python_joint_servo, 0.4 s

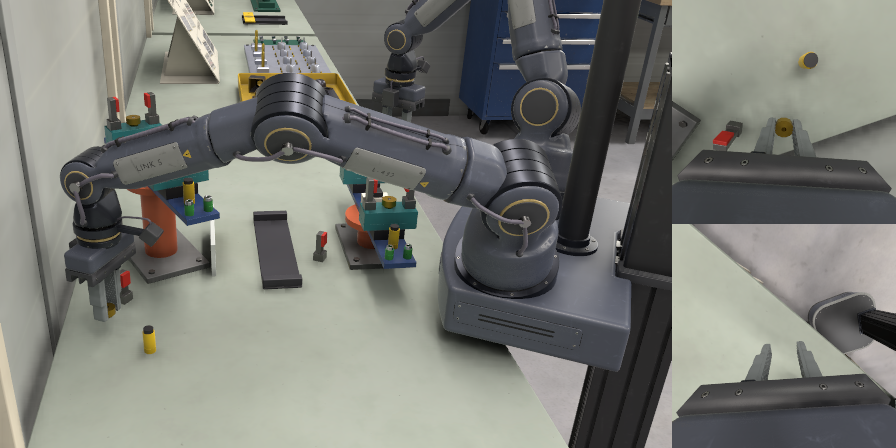R joints 11 20 -12 110 -21 44 -82, 393 -359 972, 0 0 -100, -96 27 0, 36. L joints 22 63 8 45 -29 68 -7, 629 403 893, 0 1 -100, -3 100 1, 23. Torso joints 577. Base. Camera -13 1175 1536, 30 -84 -45, -93 -35 4
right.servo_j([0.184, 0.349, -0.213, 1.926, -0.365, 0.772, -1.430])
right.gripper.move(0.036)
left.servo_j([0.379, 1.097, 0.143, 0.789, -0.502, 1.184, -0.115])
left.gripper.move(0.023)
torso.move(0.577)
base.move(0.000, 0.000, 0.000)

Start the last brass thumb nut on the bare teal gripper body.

right.servo_j([0.184, 0.349, -0.213, 1.926, -0.365, 0.772, -1.429])
left.servo_j([0.307, 0.928, 0.122, 0.823, -0.456, 1.330, 0.029])
left.gripper.move(0.000)
